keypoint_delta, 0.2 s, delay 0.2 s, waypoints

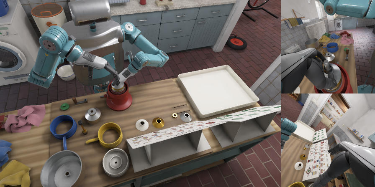R -132 493 458, 17 99 -2, 97 -17 -15, 96, tips 15 -12 123, 21 106 124, 4 106 125. L -117 757 676, -41 87 27, 54 0 84, 19, tips 17 -23 107, 17 -69 108, 6 -45 62. Base. Camera 1767, 3 79 61, 100 -4 0

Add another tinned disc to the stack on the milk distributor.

R500500501499501499499501499t500500500i500500500 L501510500490499487507499513t500498498i500503499m500500500 B500500500
